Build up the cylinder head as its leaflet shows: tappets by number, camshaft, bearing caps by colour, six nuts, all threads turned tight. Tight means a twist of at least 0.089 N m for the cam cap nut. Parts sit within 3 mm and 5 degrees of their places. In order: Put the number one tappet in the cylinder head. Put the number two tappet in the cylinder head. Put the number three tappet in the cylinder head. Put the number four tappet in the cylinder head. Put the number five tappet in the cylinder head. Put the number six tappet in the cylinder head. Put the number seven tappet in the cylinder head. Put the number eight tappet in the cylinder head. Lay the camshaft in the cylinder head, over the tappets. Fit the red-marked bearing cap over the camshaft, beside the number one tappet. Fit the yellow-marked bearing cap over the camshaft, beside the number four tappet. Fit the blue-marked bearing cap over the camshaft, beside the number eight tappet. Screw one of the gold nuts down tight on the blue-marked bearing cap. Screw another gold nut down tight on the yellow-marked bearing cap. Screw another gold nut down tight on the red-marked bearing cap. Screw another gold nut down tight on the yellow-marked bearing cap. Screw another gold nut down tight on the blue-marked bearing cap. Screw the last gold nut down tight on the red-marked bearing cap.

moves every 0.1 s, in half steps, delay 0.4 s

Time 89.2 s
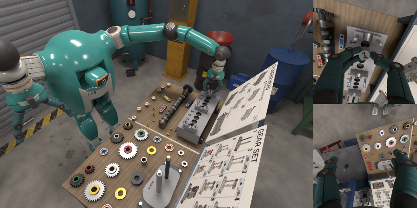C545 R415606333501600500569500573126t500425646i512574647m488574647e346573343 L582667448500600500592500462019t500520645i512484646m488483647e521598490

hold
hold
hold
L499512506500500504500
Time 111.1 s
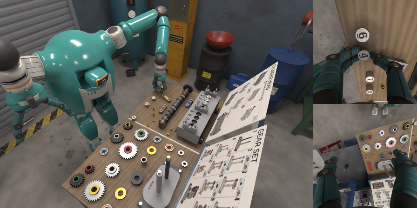C545 R415606333501600500569500573126t500425646i512574647m488574647e346573344 L507695485500600500575500434020t500518646i512481646m488481647e507591544

L580466427e535486430
L582468424
L581466425i500506498
L581468425
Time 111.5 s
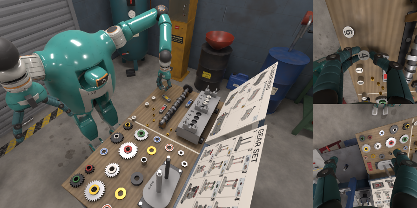C545 R415605333501600500569500573126t500425646i512574647m488574647e346573344 L516686477500600500575500434020t500518645i512482646m488481647e508590542

L581468425t500490496m500510497
L581470425498500499500e518500420
L581468425i500507498
L581468425t500489496
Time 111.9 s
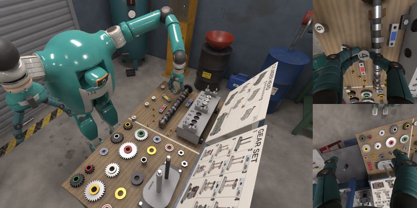C545 R415605333501600500569500573126t500425646i512574647m488574647e346573344 L535679460499600501576501435020t500518645i512482646m488481647e515588526

L579470426m500511497
L576472432
L570478440
L548500458498498499500
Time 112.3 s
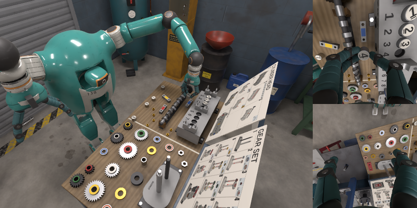C545 R415605333501600500569500573126t500425646i512574647m488574647e346573344 L553672444499600500575501434019t500518645i512482646m488481647e519588508

L524522478
L512520493
hold
L502500501
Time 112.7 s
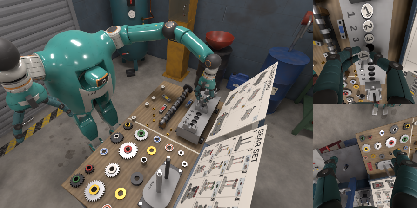C545 R415606333501600500569500573126t500425646i512574647m488574647e346573344 L568667430499600500575501434019t500518645i512482646m488481647e520594487

hold
hold
hold
hold
